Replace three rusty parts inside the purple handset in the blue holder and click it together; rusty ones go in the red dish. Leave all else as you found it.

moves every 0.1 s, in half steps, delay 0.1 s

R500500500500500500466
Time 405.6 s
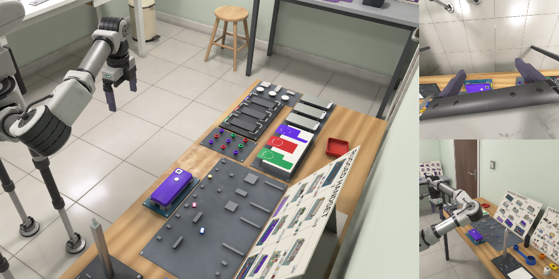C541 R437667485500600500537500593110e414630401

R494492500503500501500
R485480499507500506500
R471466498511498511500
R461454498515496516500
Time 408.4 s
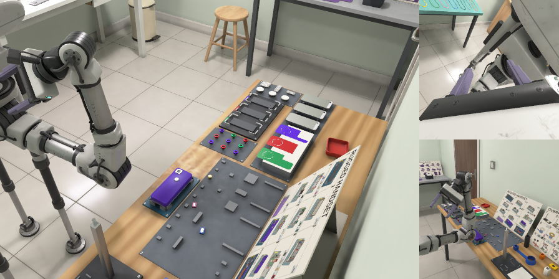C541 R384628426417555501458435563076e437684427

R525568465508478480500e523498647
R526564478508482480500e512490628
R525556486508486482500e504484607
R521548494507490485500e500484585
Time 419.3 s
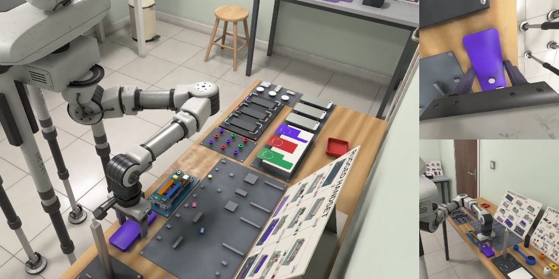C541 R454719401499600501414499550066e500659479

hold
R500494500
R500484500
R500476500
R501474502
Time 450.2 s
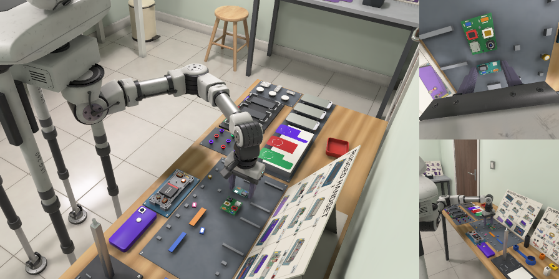C541 R531716437499600501414499550055e492665518

R441472486481500511500
R416474480471500519460e479538540
R400476478463498522500e471558547
R394480473460498524500
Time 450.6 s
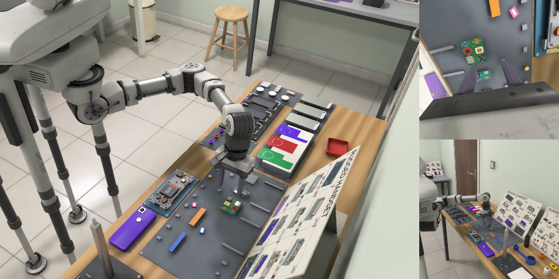C541 R519711434491599487414499550055e489669524

R390482473458500524500
R390488473459500526500
R390492473460500525500
R394496473463500522500
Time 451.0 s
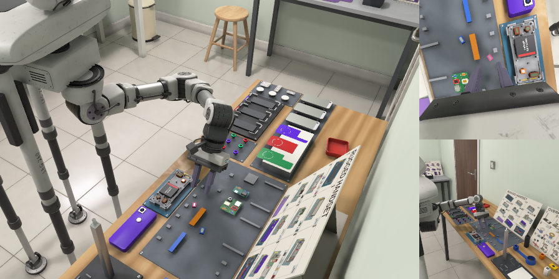C541 R497707429476588459413499550026e481684533

R405502476468500518500
R422508480476500515500
R446514488486502509500
R469516492
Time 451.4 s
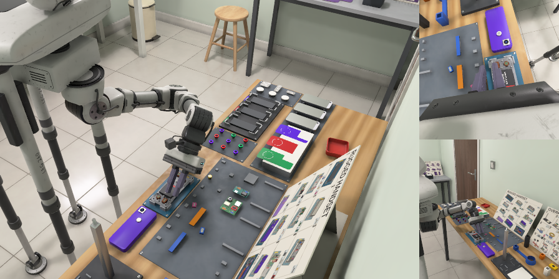C541 R477707424466573441413499549015e471700537

R488512496
hold
hold
hold
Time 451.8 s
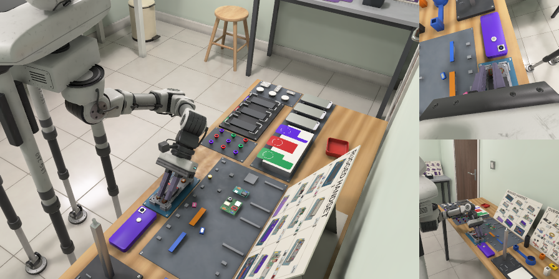C541 R473710423464571440414499550015e469703538

R498506501499500503500
R498512501
R498514501
R499512498
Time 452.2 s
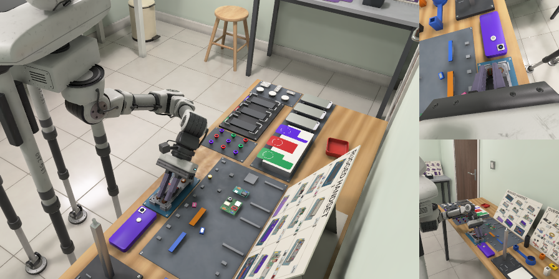C541 R472711423463570439414498550015e468704538

R500508500
R500506500
hold
hold
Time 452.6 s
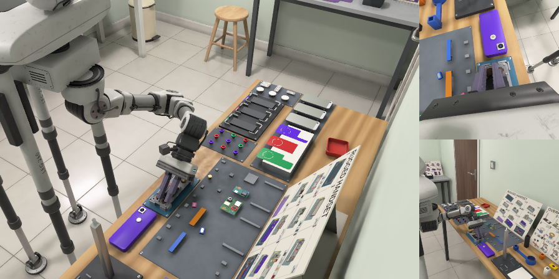C541 R472712423463570439414498550015e467705538

R500506500502502499485
hold
R500502500
R498500501500500500500
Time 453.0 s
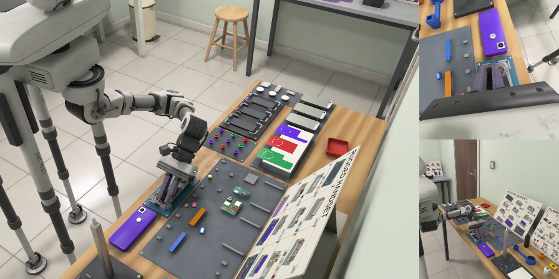C541 R472713423463571440414498551011e468705538

R500500500
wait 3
R500494500
R500490500
R500484500
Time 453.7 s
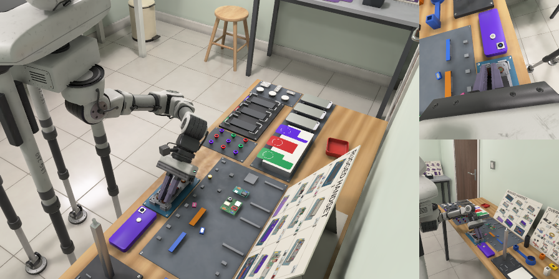C541 R472712423463570440414498551010e468704538

R503480501
R518480508500496500500
R538486516500490500500
R563488526500482500500
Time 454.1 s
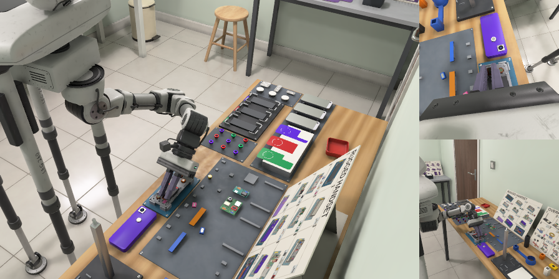C541 R474709423463571439413498550010e469703538

R582490536500474500500
R595492542500468500500
R600492544500464500500
R602494545500462500500
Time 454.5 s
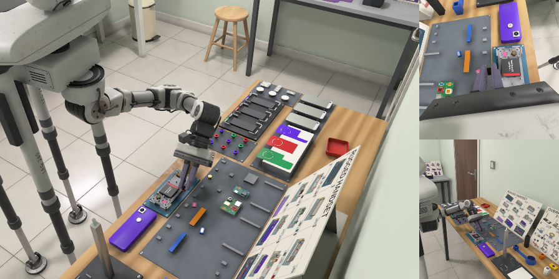C541 R490707430474570434406498534010e465701542

R602494545501462497500
R604496544501460497500
R604496544500460500500
R602498545500460500500
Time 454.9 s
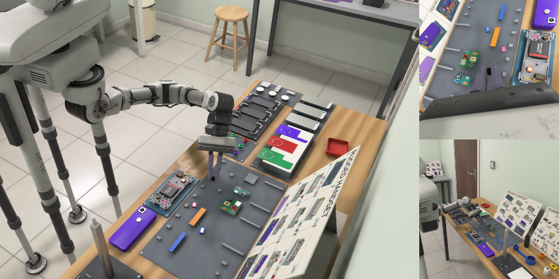C541 R512706440494571430400498507010e463698546

R602498545499462498500e501492502
R602496545499462498500e506492498
R602498545500460500500
R602500545502460499500
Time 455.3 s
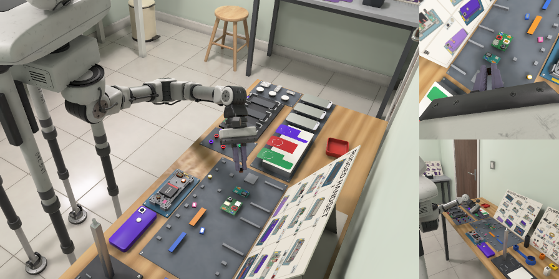C541 R534705450514571431402498478010e463696547

R602500545501462497500
R602498543499462498500
R602500543500462500500
R602500545502462499500
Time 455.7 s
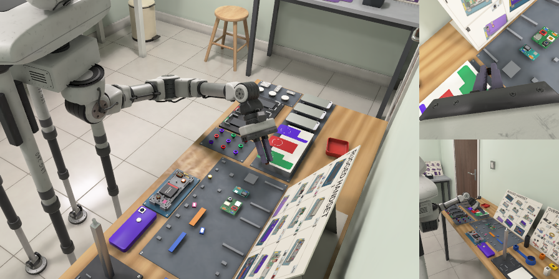C541 R555705460533571438412498452010e466692545

R602502545501462497500
R602502545499462498500
R602504543500462500500
R603504542500462500500
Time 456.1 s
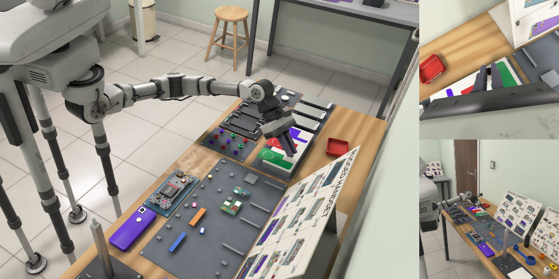C541 R577706470548572449429498430010e472688541

R603506542501464497500
R602506545501466497500
R602508543500466500500
R602512543500468500500
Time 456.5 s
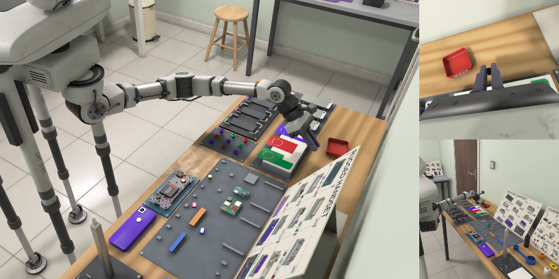C541 R599707480560572464450499414010e481682533

R599514542502472499500
R587516538501478497500
R571518529501486497500
R548520520
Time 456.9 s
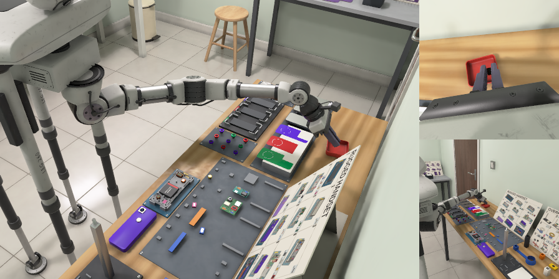C541 R619710489565572476468498405010e492677517

R529518508502496499500
R512512504
hold
hold
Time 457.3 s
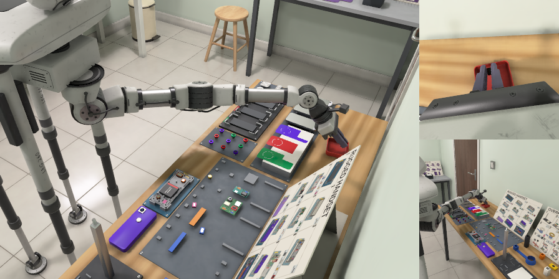C541 R626713492567572479471499404010e496674506

hold
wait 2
R500508496500502500500
R501516491
R500518494
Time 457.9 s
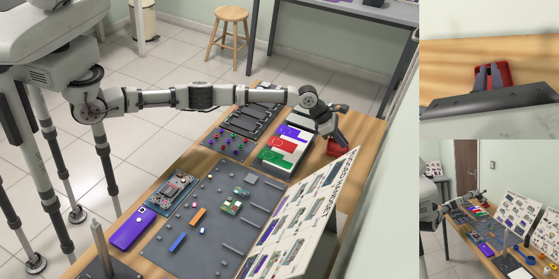C541 R626714492566572479471499404010e496675506

R499518498
R500514500
R501510497
R500504500
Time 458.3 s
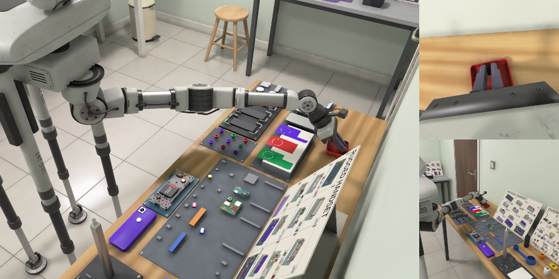C541 R626718491566572479470499404010e496677505

R500504500498500501510
R500504500498500501506
hold
hold
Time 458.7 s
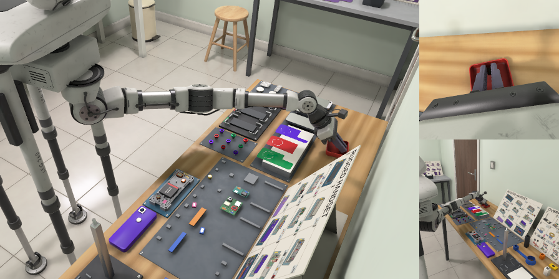C541 R626718491567571478470498404010e496677505

hold
hold
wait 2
R500488500
R498478501
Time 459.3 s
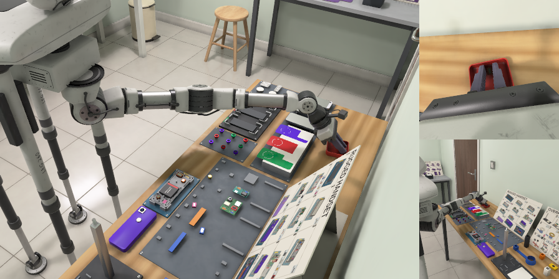C541 R626719491566572478470498404016e496677505

R486470497500504500500
R470468488500508500500
R442470477500516500500
R417474467500524500497
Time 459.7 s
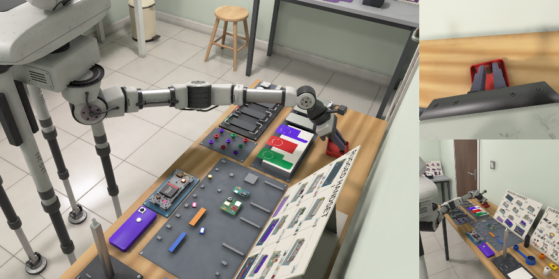C541 R621712489566572476467499406016e492677516

R400478461500532500500
R394482456500538500500
R394486456500540500500
R394488456499540503500e455532547
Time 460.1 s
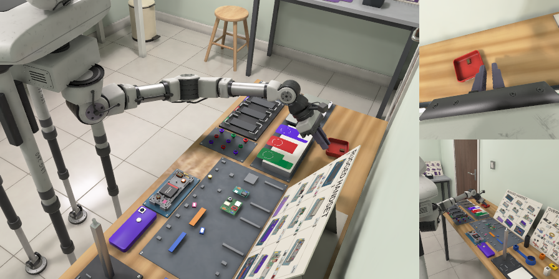C541 R603708482560571464449500414013e483682530

R392490457499540503500
R391492455499540503500
R391492455500540500500
R394494456500542500500
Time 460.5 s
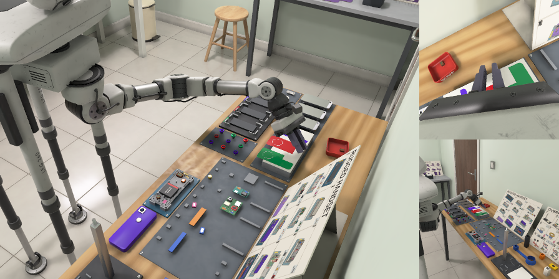C541 R581706472547571448427499432013e474688539

R394496456499542503500
R394496456499540503500
R391496455500540500500
R391496455500540500500
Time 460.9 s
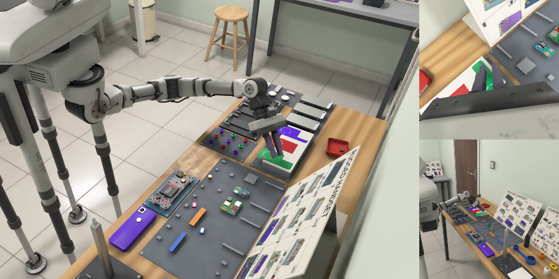C541 R558704463531571437411499455013e467692544

R394498456501540502500
R394500456499540503500
R392500457499540503500
R392500457500540500500
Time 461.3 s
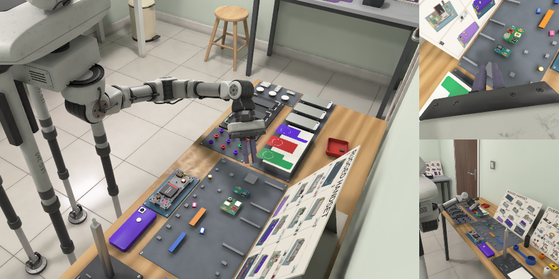C541 R536703454512571431402499482013e463696546

R392502457500540500500
R391502455499540503500
R391502455499538503500
R392504457500536500500
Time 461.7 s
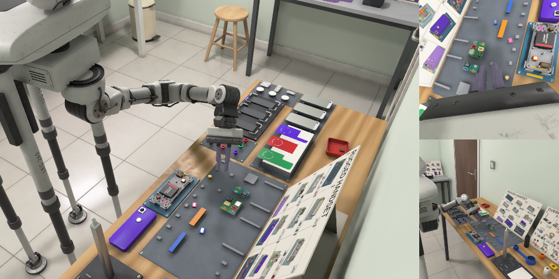C541 R510703444489571430401498514013e462700546

R392506457500536500500
R394508456501536502500
R395510458499532503500
R397512459498528501500e511522479
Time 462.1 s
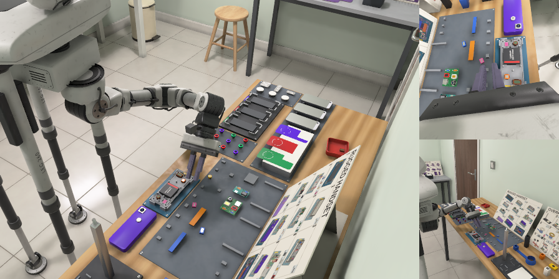C541 R487705434472571435408498538013e463702543

R410514465500522500500e509522479
R426516472501514502500e505518485
R448518481501508502500
R470518488
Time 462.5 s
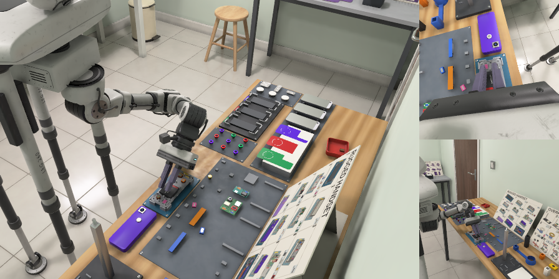C541 R471708428464571439413498550013e465706540

R487512494
hold
hold
hold
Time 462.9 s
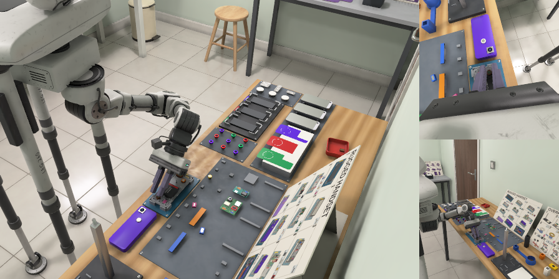C541 R467710426462571440414498551013e464707539

R503504497
R505510496
R505512496
R502510499497498499500
R500506500
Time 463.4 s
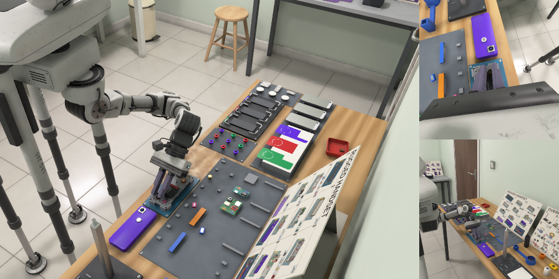C541 R467712426462571440414498551013e464708539

R500504500500500500500
hold
hold
R500500500500500500486
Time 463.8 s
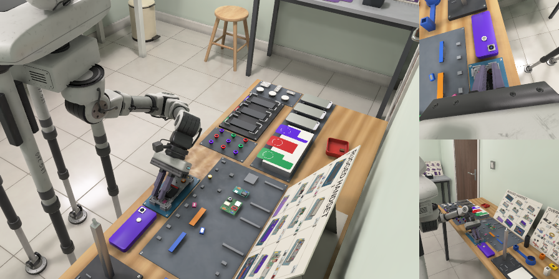C541 R467713426463570439414499551013e463709539

hold
hold
hold
hold
hold
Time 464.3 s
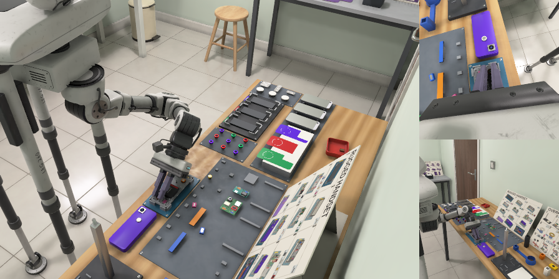C541 R467713426463570439414499551010e463709539

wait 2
R500494500
R500490500
R500484500
R503480501
R517480506500496500500
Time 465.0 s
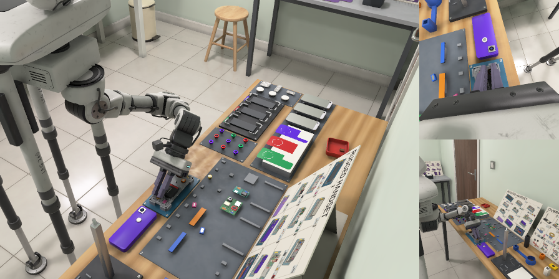C541 R467711426463570439414498551010e464708539

R538486516500490500500
R563488526500482500500
R583490533500474500500
R596490539500468500500
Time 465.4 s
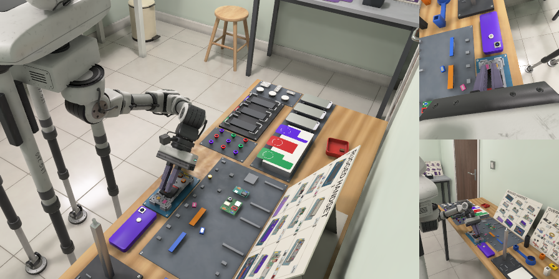C541 R475707429467570437411498545010e464705541

R602492543500464500500
R603492542500462500500
R603494542502460499500
R603496542501460497500
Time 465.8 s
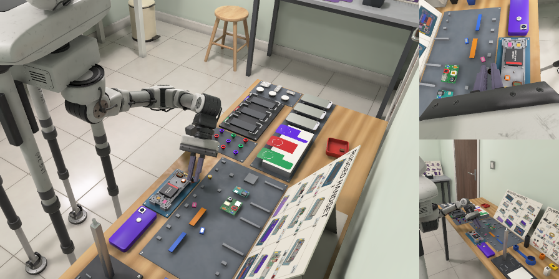C541 R496705438484570431402498521010e460703546

R604494544499462498500
R604496544500462500500
R603496542500460500500
R603498542501460497500
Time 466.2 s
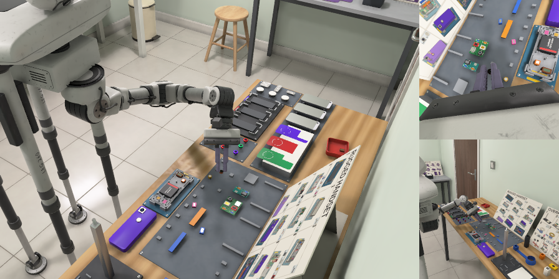C541 R518705447504571429400498493010e459700548

R603498542501460497500
R603498542500462500500
R603498542500462500500
R603498542499460498500
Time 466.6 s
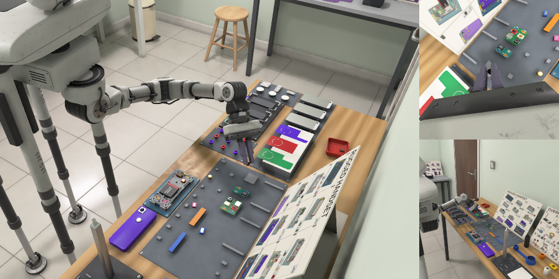C541 R540704456523571434406498465010e461696548

R603498542499460498500
R603500542500462500500
R603502542502462499500
R603502542501462497500
